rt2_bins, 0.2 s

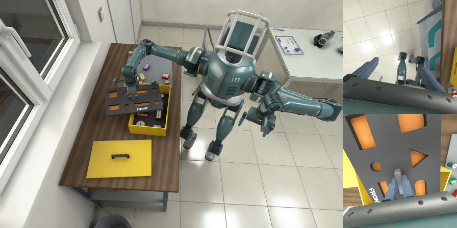R 371 -464 173, 0 0 -100, -78 -62 0, 14. L 348 230 323, 0 0 -100, 0 -100 0, 110. Base. Camera 967 81 1107, -52 -24 -82, -47 88 4

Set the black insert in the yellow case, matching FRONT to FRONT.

0 124 136 128 128 128 157 254 128 128 128 128 128 128 0 128 128 128
